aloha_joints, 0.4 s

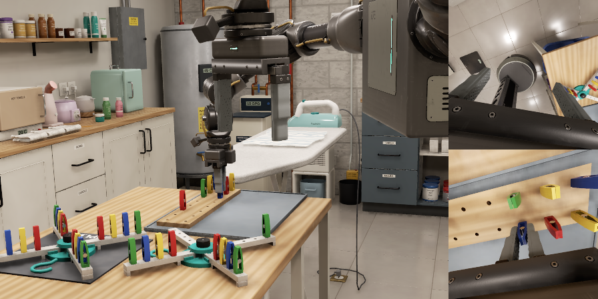R joints 87 64 -122 77 -55 6 -54, 458 -590 51, 0 0 -100, -35 -94 0, 15. L joints 137 48 -120 136 -73 26 -150, 383 311 355, 0 0 -100, 60 -80 0, 110. Torso joints 837. Base. Camera 400 1124 469, 2 -98 -17, -100 -2 -3
[2.389, 0.834, -2.098, 2.370, -1.270, 0.446, -2.611, 1.00, 1.516, 1.115, -2.136, 1.342, -0.960, 0.105, -0.942, 0.13, 0.837, 0.000, 0.000, 0.000]

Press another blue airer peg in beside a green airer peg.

[2.389, 0.836, -2.099, 2.369, -1.271, 0.446, -2.613, 1.00, 1.630, 1.169, -2.100, 1.553, -1.092, 0.028, -0.891, 0.00, 0.837, 0.000, 0.000, 0.000]
